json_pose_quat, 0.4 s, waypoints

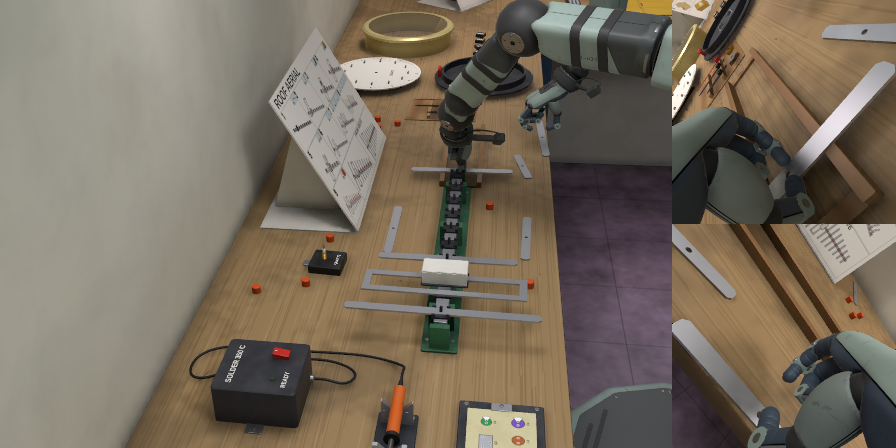R 424 -305 820, 1 0 -100, 93 37 0, 16, tips 14 19 90, 14 60 92, 5 37 63, -8 34 55. L 528 -72 812, 0 0 -100, -27 96 0, 5, tips 15 -26 90, 15 -50 91, 5 -37 55, -9 -34 50. Base. Camera 58 1465 1638, 39 -77 -51, -90 -42 -5
{"right": {"position": [0.424, -0.305, 0.820], "rotation": [0.002, 0.561, 0.828, 0.001], "gripper": 0.016, "thumb": [0.014, 0.019, 0.090], "index": [0.014, 0.060, 0.092], "middle": [0.005, 0.037, 0.063], "ring": [-0.008, 0.034, 0.055]}, "left": {"position": [0.528, -0.072, 0.812], "rotation": [0.001, -0.135, 0.991, -0.002], "gripper": 0.005, "thumb": [0.015, -0.026, 0.090], "index": [0.015, -0.050, 0.091], "middle": [0.005, -0.037, 0.055], "ring": [-0.009, -0.034, 0.050]}, "base": [0.000, 0.000, 0.000]}

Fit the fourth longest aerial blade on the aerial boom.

{"right": {"position": [0.418, -0.311, 0.801], "rotation": [0.001, 0.584, 0.812, 0.002], "gripper": 0.017, "ring": [-0.008, 0.033, 0.056]}, "left": {"gripper": 0.000, "thumb": [0.015, -0.030, 0.088], "index": [0.016, -0.046, 0.089], "middle": [0.005, -0.038, 0.053], "ring": [-0.009, -0.034, 0.048]}}
